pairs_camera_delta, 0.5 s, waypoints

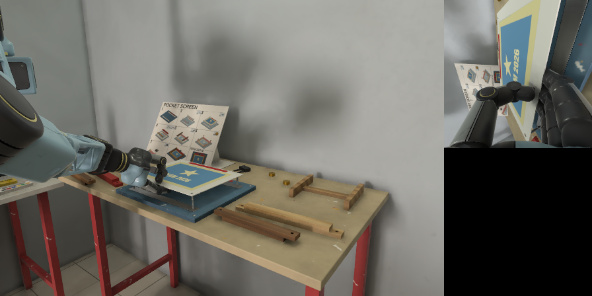R -187 93 1068, 56 28 78, -28 95 -14, 0, tips 0 16 142, 30 24 183, 0 24 183, -30 24 183. Camera 433, -2 -97 -25

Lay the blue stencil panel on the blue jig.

position x=+0 y=+7 z=+3 rotation rx=+0.7 ry=+0.1 rz=-0.7 thumb thumb_x=+0 thumb_y=+3 thumb_z=+4 index index_x=+0 index_y=-6 index_z=-2 middle middle_x=+0 middle_y=-5 middle_z=-1 ring ring_x=+0 ring_y=-4 ring_z=-2
